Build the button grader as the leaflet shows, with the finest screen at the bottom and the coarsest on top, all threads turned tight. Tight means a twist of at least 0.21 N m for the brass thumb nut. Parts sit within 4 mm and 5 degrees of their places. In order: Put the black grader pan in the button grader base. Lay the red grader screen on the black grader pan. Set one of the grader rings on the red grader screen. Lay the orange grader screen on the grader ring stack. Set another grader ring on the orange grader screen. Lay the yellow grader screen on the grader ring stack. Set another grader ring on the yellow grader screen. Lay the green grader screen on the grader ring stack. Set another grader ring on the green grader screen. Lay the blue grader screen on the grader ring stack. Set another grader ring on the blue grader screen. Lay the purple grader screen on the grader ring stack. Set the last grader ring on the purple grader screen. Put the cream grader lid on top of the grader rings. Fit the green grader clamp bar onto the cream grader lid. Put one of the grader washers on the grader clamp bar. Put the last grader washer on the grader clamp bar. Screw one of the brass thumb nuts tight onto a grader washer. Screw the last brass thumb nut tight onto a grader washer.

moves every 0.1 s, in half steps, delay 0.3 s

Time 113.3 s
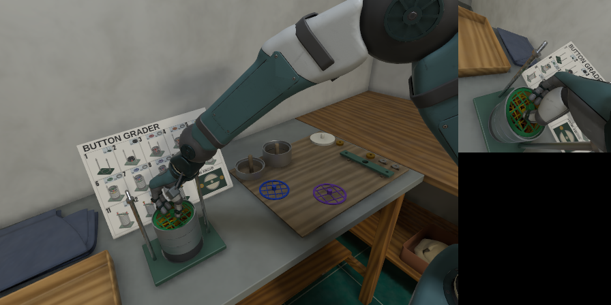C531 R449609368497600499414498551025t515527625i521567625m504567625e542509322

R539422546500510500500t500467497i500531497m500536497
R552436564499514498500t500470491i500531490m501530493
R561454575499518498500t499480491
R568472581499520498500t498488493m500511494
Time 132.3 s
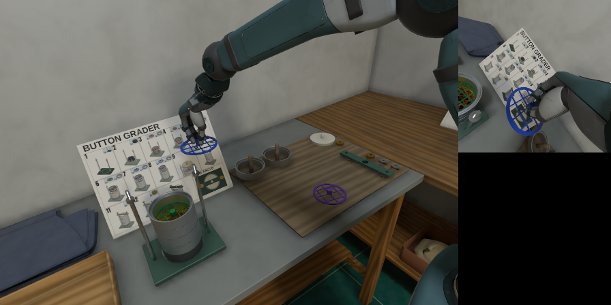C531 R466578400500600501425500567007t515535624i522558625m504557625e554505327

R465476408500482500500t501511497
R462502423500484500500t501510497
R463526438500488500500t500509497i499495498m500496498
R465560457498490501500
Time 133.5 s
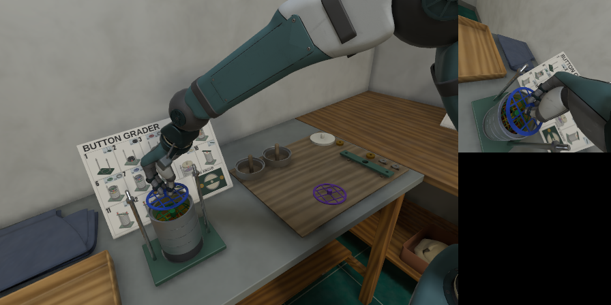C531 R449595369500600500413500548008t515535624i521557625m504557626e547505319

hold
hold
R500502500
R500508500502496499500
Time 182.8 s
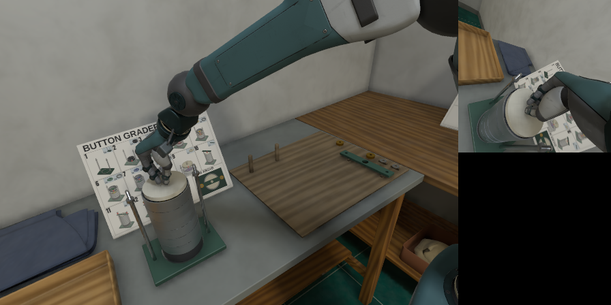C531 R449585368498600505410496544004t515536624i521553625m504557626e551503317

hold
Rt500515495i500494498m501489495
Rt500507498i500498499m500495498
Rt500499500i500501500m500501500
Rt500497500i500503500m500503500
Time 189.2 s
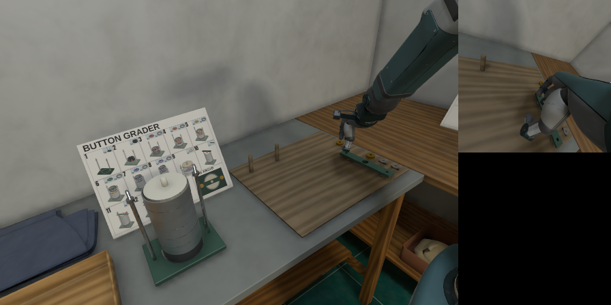C531 R579614432481598506526499597031t516515608i516579608m506544574e584503336

R578566535502518504500
R555562523501512502500
R530550513502506499500
R512534503
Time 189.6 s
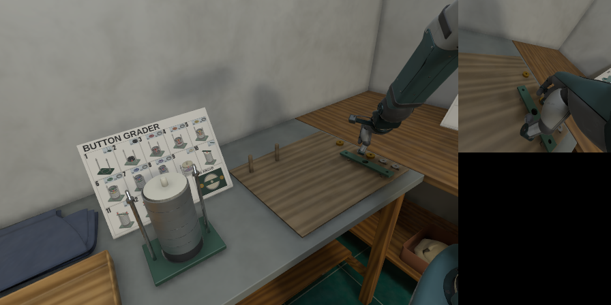C531 R598626441479597510542500591031t516515608i516579608m506544574e591511348

R504518500
R502506499500500500500
hold
hold
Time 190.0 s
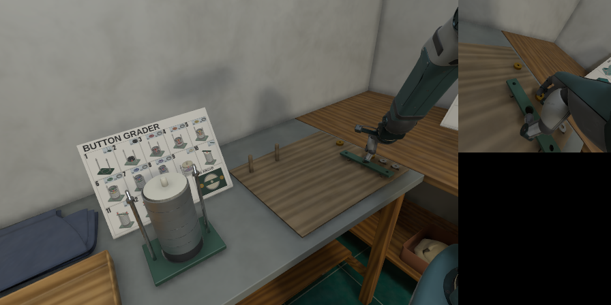C531 R605636444479597511548500588031t516515608i516579608m506544574e595518356

hold
R501516502
R503532503
R503542503
R500538500t501503499i501496499
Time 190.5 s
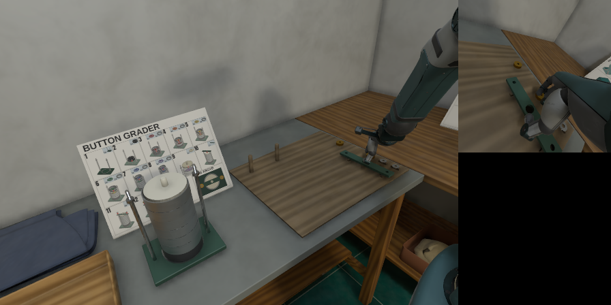C531 R605637444479597511548500588031t516515608i516579608m506544574e595518357

R500522500499496498500t501504499
R500508500497492495500i500496499
R500502500497490493500t500503499i499500500
R500500500495490494500i500498499m500500499
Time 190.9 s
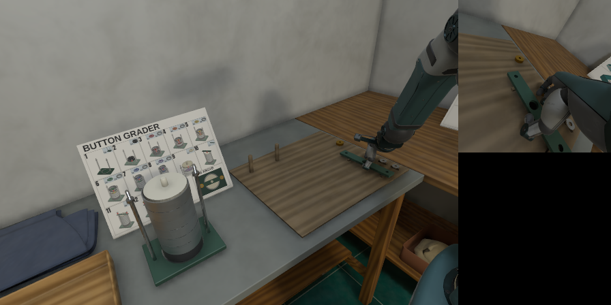C531 R606644444479597511548500588030t516516608i516578608m506544574e596523361

R500500500495490494500t500504499i501496499m500500497
R500500500497492495500t500506499i501493498
Rm500500497
R498500501499498498500t501506499i501494499m500500497
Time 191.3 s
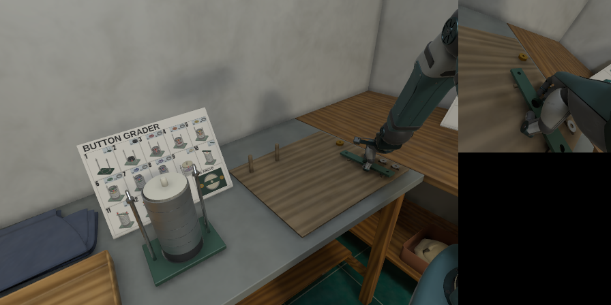C531 R606645444483598508542500591024t516520606i516574607m506544574e596523361

Rm500500497
Ri500498500m500500497
Rt500502500i500499501m500500497
Rt500501500i500500501m500500497
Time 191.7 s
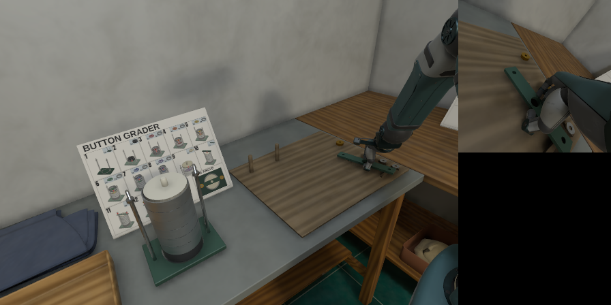C531 R606645444486599506539500592018t516524606i517569606m506544570e596523361

R500500500501502502500t499500500
R500500500503508505500t500500499m500500501
R500500500504512509500t500499500i500500499m500500502
R500500500504514509500t500497500i500502499
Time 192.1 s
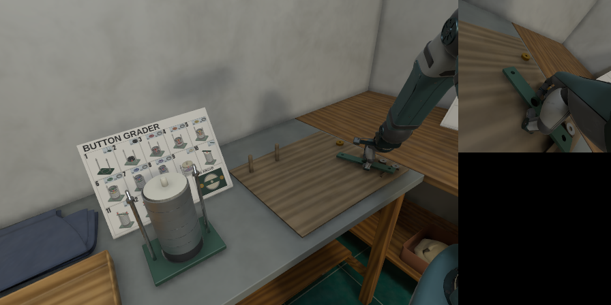C531 R606645444486599506538500592018t517524606i517569607m506544566e596523361

R500500500504512509500
R500500500504512509500
R498500501507514510500m500500503
R498500501507514510500i500501501m500500504
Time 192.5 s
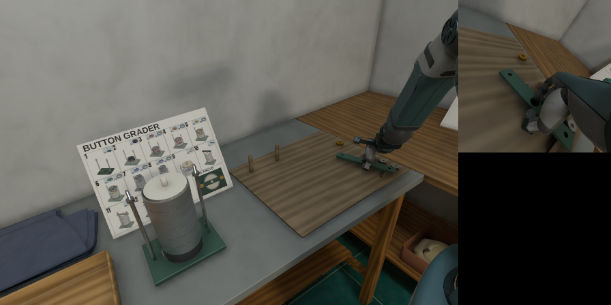C531 R606645444481598509545500589019t517523606i517570607m506544568e596523361

R500500500506512508500
R500500500506512508500
R500500500507512510500
R500500500507512510500
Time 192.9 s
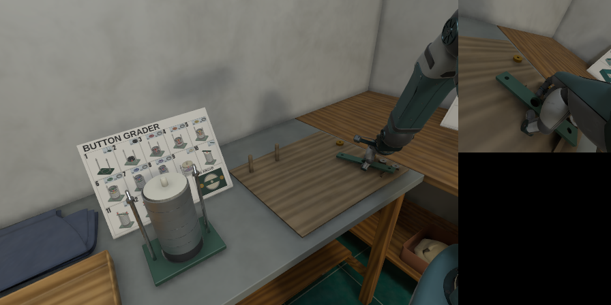C531 R605645445476596515553500585022t517521606i517572607m506544570e596523361

R500500500507512510500
R500500500509512509500
R499500503509512509500
R500500500505508506500
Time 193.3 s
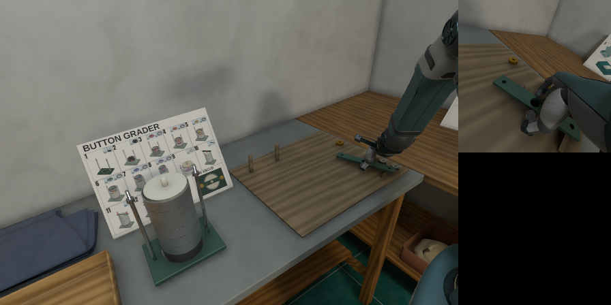C531 R605645445471593522560500580022t517521606i517572607m506544572e596523361

R500500500502504504500
hold
Rt500505500i500495500m500499503
hold
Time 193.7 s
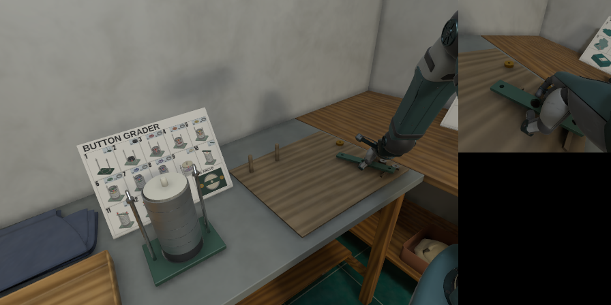C531 R605645445467590529566500575022t517521606i517572607m506544572e596524362

Ri500495500m500500502
Rt500498500i501495500
Rt500498500i500499500
Rt500502499i500497498m500500499
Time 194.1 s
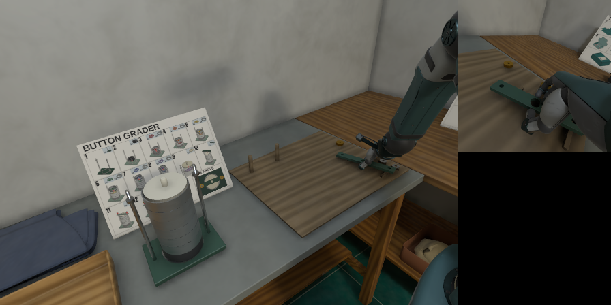C531 R605645445467590529567500574017t517524606i517569607m506543573e597524362

Rt500506498i500495497m500500497
Rt500506498
Rt501507498i501493498m500500497
Rt501504499i501495499m500500497
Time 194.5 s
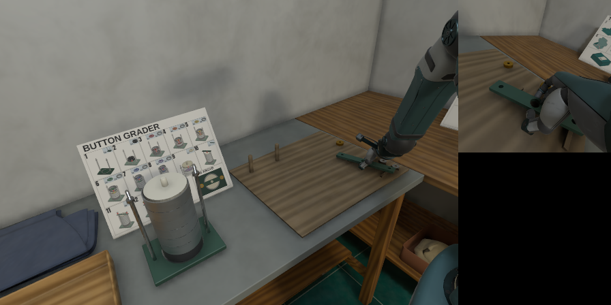C531 R605645446467590529567500574017t517523606i517566607m506543573e597524362

Rt500502500i500497500m500500497
Rm500500497
Rm500500497
Ri501496499
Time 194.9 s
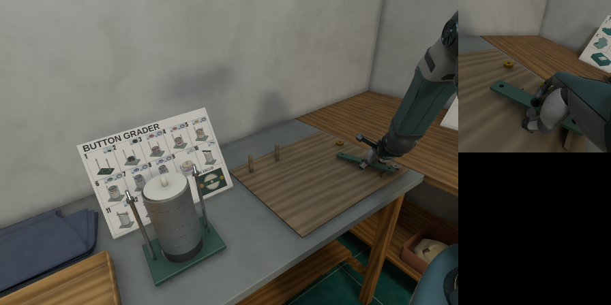C531 R605645446467590529567500574014t517526606i517566607m506543570e596524362

hold
R500502500
R499504498
hold
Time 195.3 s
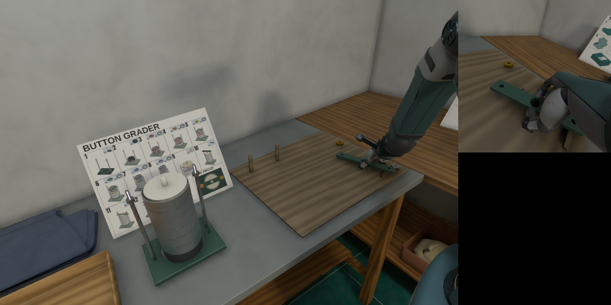C531 R605645446467590529567500574015t517526607i517566608m506543566e596524362

Rm500501499
Rt500503498i501495498
Rt500504498m500501498
R500494500t500505498i501494498
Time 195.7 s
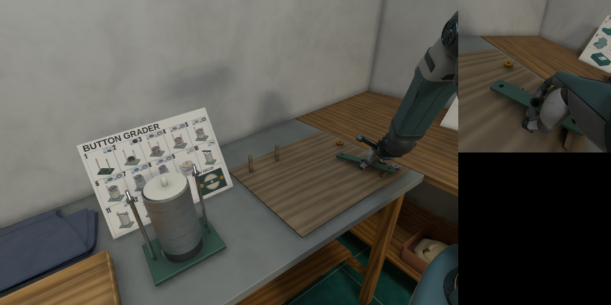C531 R605645445467590530567500574015t517526607i518566608m506544566e597524362

R500482500i501493498
R495462498i500493498
R484442494500498500500t500502499i500496499m500500499
R467428486500494500500m500501500
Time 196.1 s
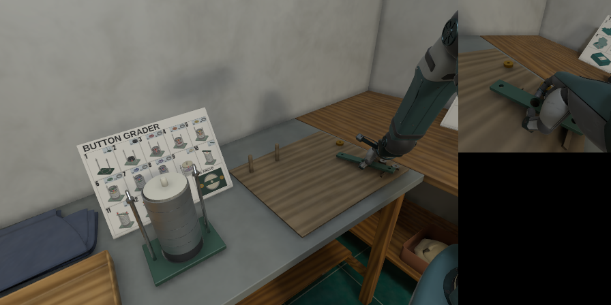C531 R605644445467590529567500574015t517526607i518566608m506545564e597524362

R446424474500490500500t500503498i501495498
R429428465500486500500
R415434460500482500500t500504497i501494497
R409440460500482500500t500505498i501493497
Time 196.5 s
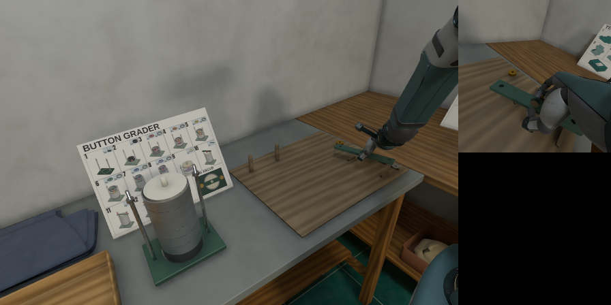C531 R601632443466590529565500576015t517526607i517566608m506545563e594517355

R406444458500480500500i501492497m500499499
R403448457500480500500
R402452455500478500500t500506497
R400454456500478500500
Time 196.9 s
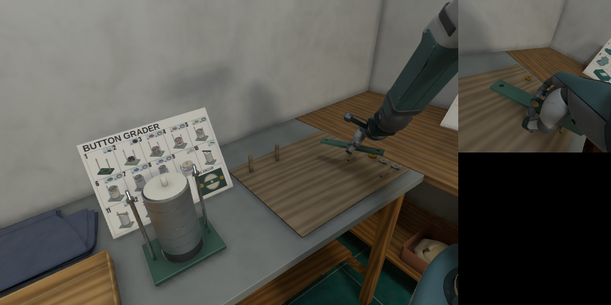C531 R584619435464590525555499583015t517526607i517566608m506546563e587506342

R399454456500476500500
R398456455500476500500
R397458453498476501500
R395460454498474501500
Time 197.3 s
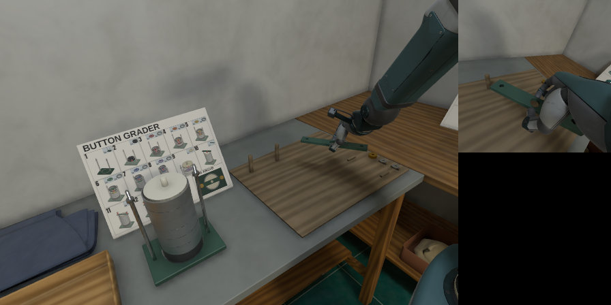C531 R565609425461590519542499591015t517526607i517566608m506545562e582500329

R395460454500474500500
R395462454500474500500
R394462452500474500500
R394462452500472500500
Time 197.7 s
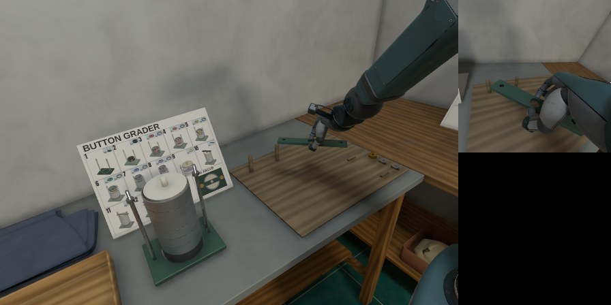C531 R545601415458590512526499597015t517526607i517566608m506545562e579497318

R394462452500472500500
R392464453500474500500
R392464453501474502500
R392464451501474502500
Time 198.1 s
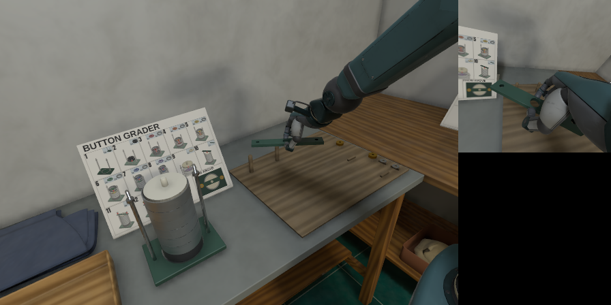C531 R525593406458590505507498600015t517526607i517566608m506545562e578495310

R393464450500474500500
R393464450500474500500
R393466450500476500500
R393466448499476503500
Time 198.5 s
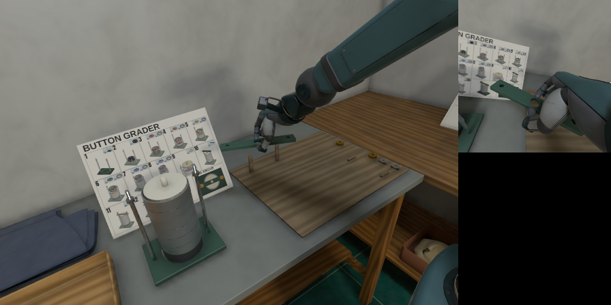C531 R504586396457590497488498599015t517526607i517566608m506545562e577495308

R393468448501476502500
R393472448500476500500
R391474449500478500500
R391480449501478502500
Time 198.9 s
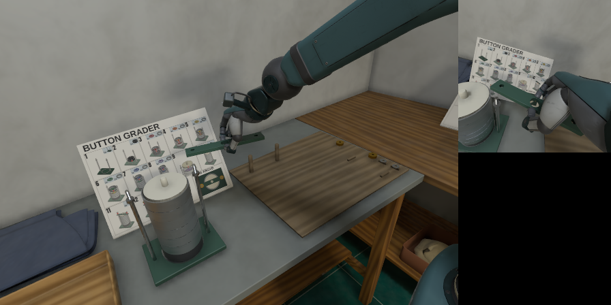C531 R484579386459590490472498596015t517526607i517566608m506545562e574495308

R395488449501480502500
R408502454501482502500
R426516464500486500500
R449526475
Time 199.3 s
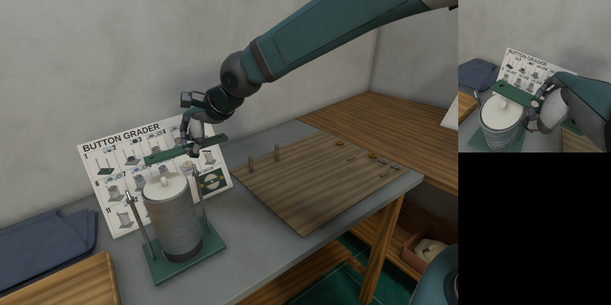C531 R462574376461591484456497590015t517526607i517566608m506545562e567497311

R474530488499496503500
R490526493
hold
R500504500
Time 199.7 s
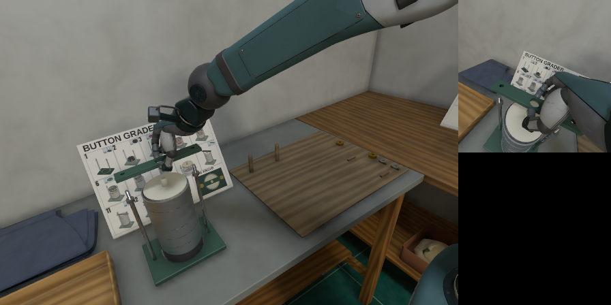C531 R449578369463591480449498586015t517526607i517566608m506545562e558500314

R500500500
hold
R500500500500500500500
hold
hold
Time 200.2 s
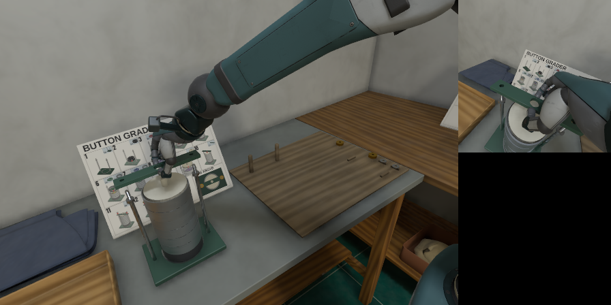C531 R449581369462590480449497586015t517526607i517566608m506545562e556501315

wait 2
Rt499505498
R501502502
R501508502503500501500
R499512503
R501512502503500501500
R501510502
